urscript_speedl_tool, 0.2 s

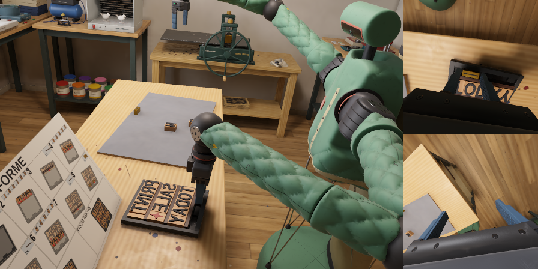R -85 353 1813, 0 100 0, 39 0 92, 110. L 47 612 767, 0 100 0, -17 0 -99, 44. Base. Camera 652, 4 48 88, 100 -8 0

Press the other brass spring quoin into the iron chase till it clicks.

speedl(in_tool([-0.002, -0.002, -0.002, 0.00, 0.00, 0.00]), a=5) # right
rq_move(0) # right
speedl(in_tool([-0.048, -0.064, -0.151, 0.00, 0.00, 0.02]), a=5) # left
rq_move(153) # left
set_base([0.000, 0.000, 0.00])
